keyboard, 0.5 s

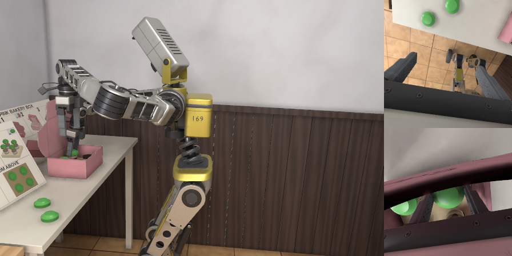R -566 528 1522, -20 98 1, 8 0 100, 56. L -418 301 1116, 0 100 0, 4 0 100, 110. Base. Camera 602, 1 24 97, 100 -4 0

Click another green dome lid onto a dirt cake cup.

R> d2 f8 z11
